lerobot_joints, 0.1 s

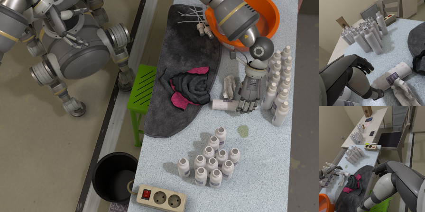R joints 153 26 -50 135 -92 104 -12, 544 33 348, 17 82 -55, 76 -46 -46, 81, tips 13 -10 103, 18 89 104, 3 90 105, -11 90 102, -24 88 86. L joints -22 142 25 45 2 56 115, 868 378 60, -11 -15 -98, -81 59 0, 51, tips 13 -7 105, 18 -71 106, 4 -71 105, -10 -72 102, -23 -73 92. Torso joints 36. Camera 1288 -39 1234, -42 14 -90, 48 87 -9
{"right_j1.pos": 153.4, "right_j2.pos": 26.2, "right_j3.pos": -50.2, "right_j4.pos": 134.8, "right_j5.pos": -91.6, "right_j6.pos": 103.5, "right_j7.pos": -11.6, "right_grip.pos": 100, "right_thumb_x.pos": 12.5, "right_thumb_y.pos": -10.4, "right_thumb_z.pos": 103.3, "right_index_x.pos": 17.8, "right_index_y.pos": 89.0, "right_index_z.pos": 104.3, "right_middle_x.pos": 3.3, "right_middle_y.pos": 89.6, "right_middle_z.pos": 105.3, "right_ring_x.pos": -10.6, "right_ring_y.pos": 89.9, "right_ring_z.pos": 102.2, "right_little_x.pos": -23.7, "right_little_y.pos": 87.8, "right_little_z.pos": 85.8, "left_j1.pos": -22.0, "left_j2.pos": 141.9, "left_j3.pos": 24.9, "left_j4.pos": 45.4, "left_j5.pos": 2.3, "left_j6.pos": 56.1, "left_j7.pos": 115.5, "left_grip.pos": 64, "left_thumb_x.pos": 12.7, "left_thumb_y.pos": -7.2, "left_thumb_z.pos": 104.8, "left_index_x.pos": 17.6, "left_index_y.pos": -71.1, "left_index_z.pos": 105.6, "left_middle_x.pos": 3.5, "left_middle_y.pos": -71.2, "left_middle_z.pos": 105.3, "left_ring_x.pos": -10.4, "left_ring_y.pos": -71.7, "left_ring_z.pos": 102.2, "left_little_x.pos": -23.3, "left_little_y.pos": -72.7, "left_little_z.pos": 92.0, "t1.pos": 35.6}

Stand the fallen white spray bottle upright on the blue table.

{"right_j1.pos": 153.4, "right_j2.pos": 26.2, "right_j3.pos": -50.2, "right_j4.pos": 134.8, "right_j5.pos": -91.6, "right_j6.pos": 103.5, "right_j7.pos": -11.6, "right_grip.pos": 100, "right_thumb_x.pos": 12.5, "right_thumb_y.pos": -10.3, "right_thumb_z.pos": 103.3, "right_index_x.pos": 17.8, "right_index_y.pos": 89.0, "right_index_z.pos": 104.3, "right_middle_x.pos": 3.3, "right_middle_y.pos": 89.6, "right_middle_z.pos": 105.3, "right_ring_x.pos": -10.6, "right_ring_y.pos": 89.9, "right_ring_z.pos": 102.2, "right_little_x.pos": -23.7, "right_little_y.pos": 87.8, "right_little_z.pos": 85.8, "left_j1.pos": -23.5, "left_j2.pos": 141.9, "left_j3.pos": 25.4, "left_j4.pos": 44.8, "left_j5.pos": 2.7, "left_j6.pos": 55.6, "left_j7.pos": 114.7, "left_grip.pos": 54, "left_thumb_x.pos": 12.7, "left_thumb_y.pos": -11.4, "left_thumb_z.pos": 104.3, "left_index_x.pos": 17.6, "left_index_y.pos": -68.9, "left_index_z.pos": 105.6, "left_middle_x.pos": 3.5, "left_middle_y.pos": -70.0, "left_middle_z.pos": 105.3, "left_ring_x.pos": -10.4, "left_ring_y.pos": -71.5, "left_ring_z.pos": 102.2, "left_little_x.pos": -23.3, "left_little_y.pos": -72.9, "left_little_z.pos": 91.9, "t1.pos": 35.5}
